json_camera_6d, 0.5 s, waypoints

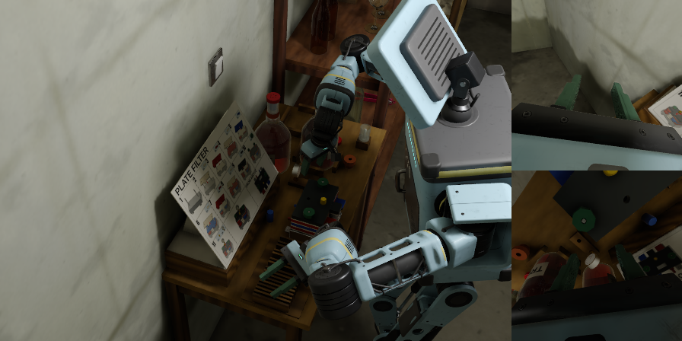R 178 -13 1966, -14 64 75, -75 43 -51, 60. L 37 296 1619, -82 57 -4, -47 -62 63, 50. Base. Camera 1544, 0 -71 -71
{"right": {"position": [0.178, -0.013, 1.966], "rotation": [0.650, 0.634, -0.419, -0.747, 0.429, -0.509], "gripper": 0.060}, "left": {"position": [0.037, 0.296, 1.619], "rotation": [-0.335, -0.531, -0.778, -0.467, -0.624, 0.627], "gripper": 0.050}, "base": [0.000, 0.000, 0.000]}

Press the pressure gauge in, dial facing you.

{"right": {"position": [0.143, -0.032, 2.062], "rotation": [0.848, 0.527, 0.045, -0.373, 0.656, -0.656], "gripper": 0.060}, "left": {"position": [0.037, 0.297, 1.619], "rotation": [-0.335, -0.531, -0.778, -0.468, -0.623, 0.627], "gripper": 0.050}, "base": [0.000, 0.000, 0.000]}
